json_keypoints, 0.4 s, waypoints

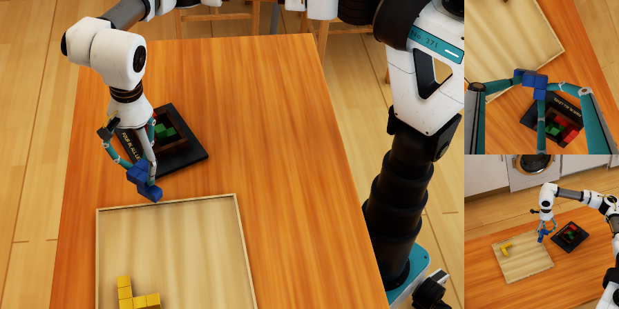R 551 -332 99, 1 0 -100, -17 -98 0, 45, tips 0 -48 200, 14 8 199, -20 10 199. Base. Camera 982 382 1050, -46 -47 -75, -72 70 0
{"arm": {"points": [550.9, -332.5, 219.2, 557.1, -300.3, 99.3, 545.9, -364.2, 99.1], "thumb": [0.0, -48.3, 199.8], "index": [13.8, 8.0, 199.3], "middle": [-19.6, 10.5, 199.3]}, "base": [0.0, 0.0, 0.000]}

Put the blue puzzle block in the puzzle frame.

{"arm": {"points": [499.2, -382.1, 236.1, 487.7, -359.5, 116.2, 511.8, -403.1, 116.0], "thumb": [0.0, -38.7, 199.2], "index": [4.0, -1.9, 194.7], "middle": [-12.2, 7.2, 197.1]}, "base": [-0.2, 0.0, 0.000]}
